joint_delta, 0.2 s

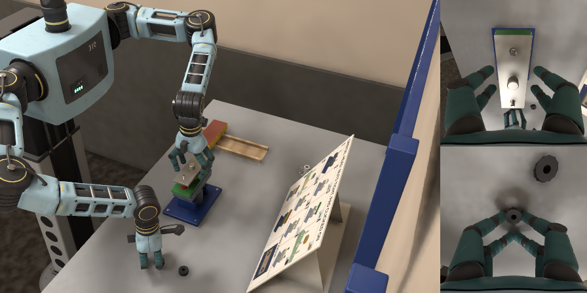R joints 78 52 -107 96 -101 64 -77, 461 -255 15, 0 0 -100, 57 -82 0, 20, tips 19 -18 131, 19 19 131, -19 7 128, -19 -5 127. L joints 94 14 -104 89 -86 77 74, 453 -4 144, 0 0 -100, 100 0 0, 62, tips 19 39 131, 19 -39 131, -19 -39 131, -19 39 131. Torso joints 779. Base. Camera 942 -877 1035, -32 71 -63, 90 43 1

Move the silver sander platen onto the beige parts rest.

R500499500499500500500485t500510497i500483494m500493497r500507497 L500504499503499499500501t500500501i500500500m500499500r500501500 B500500500
